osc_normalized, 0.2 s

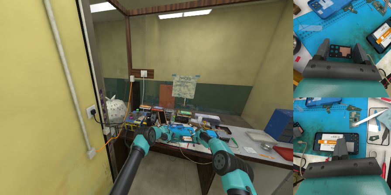R 948 -64 49, 70 43 -57, 53 -85 1, 0. L 944 155 25, 75 -34 -57, -42 -91 0, 65. Camera 54 39 780, 84 39 -37, 42 -91 0

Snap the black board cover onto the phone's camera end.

[0.000, 0.000, 0.000, 0.000, 0.000, 0.000, 0.99, -0.005, -0.002, 0.006, 0.000, 0.000, -0.014, -0.26]
